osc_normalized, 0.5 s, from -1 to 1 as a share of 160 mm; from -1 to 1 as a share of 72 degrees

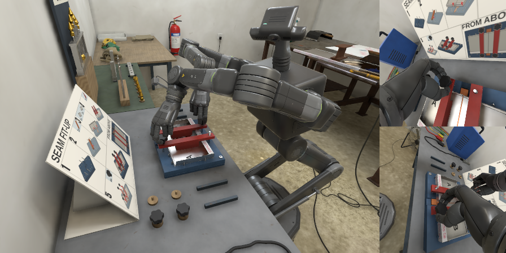R 375 -41 898, 0 0 -100, 47 88 -1, 30, tips 16 25 124, 24 69 125, 6 70 125, -10 40 63, -21 39 57. L 565 38 899, 0 1 -100, -75 -67 0, 30, tips 16 -25 124, 24 -70 125, 6 -69 125, -10 -40 63, -21 -39 57. Base. Camera 677 658 1353, -28 -79 -55, -95 32 2

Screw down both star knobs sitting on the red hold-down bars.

[-0.003, 0.003, -0.001, -0.001, 0.000, -0.692, 0.69, -0.005, -0.040, 0.018, 0.001, 0.010, 0.007, 0.005, 0.008, 0.006, 0.001, -0.001, -0.028, -0.001, 0.000, -0.017, 0.002, 0.004, -0.003, -0.005, 0.005, -0.693, 0.68, -0.003, 0.013, 0.005, 0.001, 0.002, -0.002, 0.000, -0.004, 0.006, 0.001, 0.000, -0.028, -0.003, -0.004, -0.019, 0.000, 0.000, 0.000]
